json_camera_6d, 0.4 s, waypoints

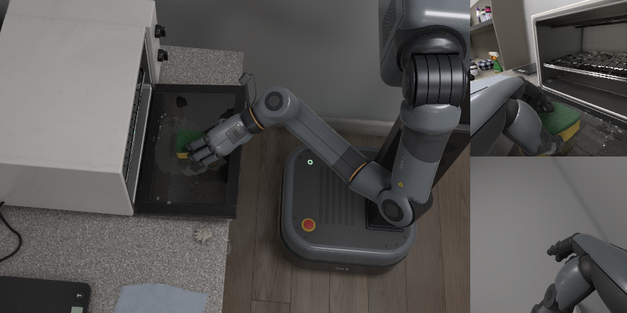R -75 -499 1268, -64 73 -23, -71 -68 -18, 96, tips 17 -13 122, 29 106 124, 6 107 125, -18 107 121. L -86 -35 1535, -61 16 78, 56 -61 56, 41, tips 17 -18 124, 26 -74 124, 6 -78 125, -15 -72 121. Camera 2312, 4 -43 -90
{"right": {"position": [-0.075, -0.499, 1.268], "rotation": [0.283, -0.046, -0.958, -0.710, -0.681, -0.177], "gripper": 0.096, "thumb": [0.017, -0.013, 0.122], "index": [0.029, 0.106, 0.124], "middle": [0.006, 0.107, 0.125], "ring": [-0.018, 0.107, 0.121]}, "left": {"position": [-0.086, -0.035, 1.535], "rotation": [-0.568, -0.772, -0.283, 0.556, -0.614, 0.559], "gripper": 0.041, "thumb": [0.017, -0.018, 0.124], "index": [0.026, -0.074, 0.124], "middle": [0.006, -0.078, 0.125], "ring": [-0.015, -0.072, 0.121]}}

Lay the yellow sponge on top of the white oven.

{"right": {"position": [-0.075, -0.500, 1.268], "rotation": [0.283, -0.046, -0.958, -0.710, -0.681, -0.177], "gripper": 0.096, "thumb": [0.017, -0.013, 0.122], "index": [0.029, 0.106, 0.124], "middle": [0.006, 0.107, 0.125], "ring": [-0.018, 0.107, 0.121]}, "left": {"position": [-0.085, -0.059, 1.548], "rotation": [-0.593, -0.750, -0.293, 0.523, -0.635, 0.568], "gripper": 0.026, "thumb": [0.017, -0.023, 0.123], "index": [0.026, -0.073, 0.124], "middle": [0.006, -0.074, 0.124], "ring": [-0.015, -0.070, 0.121]}}
